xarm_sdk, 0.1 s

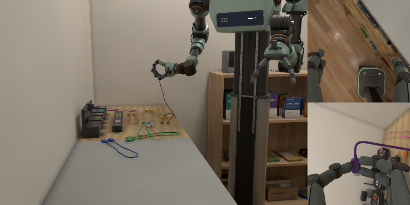R 78 -532 1097, 7 -99 -9, -36 6 -93, 10, tips 0 -19 131, 12 8 132, -12 8 132. L 415 234 1105, 41 0 -91, 0 -100 0, 126, tips 0 75 145, 12 -74 147, -12 -74 147. Base. Camera 1641 507 1228, -82 -55 -17, -55 83 -1
right.set_servo_cartesian([78.5, -531.9, 1097.1, -95.4, -20.9, -174.1])
right.set_gripper_position(66)
right.move_thumb(0.0, -18.5, 131.0)
right.move_index(11.5, 8.4, 131.5)
right.move_middle(-11.5, 8.3, 132.1)
left.set_servo_cartesian([414.6, 234.2, 1105.4, -179.9, -24.2, 0.0])
left.set_gripper_position(850)
left.move_thumb(0.0, 75.1, 145.4)
left.move_index(11.5, -74.1, 146.5)
left.move_middle(-11.5, -74.1, 146.5)
base.move(0.0, 0.0, 0.0)

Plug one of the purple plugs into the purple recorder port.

right.set_servo_cartesian([80.2, -534.6, 1097.9, -95.2, -21.3, -174.1])
right.set_gripper_position(0)
right.move_thumb(0.0, 5.0, 111.4)
right.move_index(11.5, -9.6, 118.6)
right.move_middle(-11.5, -9.2, 120.7)
left.set_servo_cartesian([414.6, 234.2, 1105.6, -179.8, -24.1, 0.0])
base.move(0.1, -0.1, 0.0)
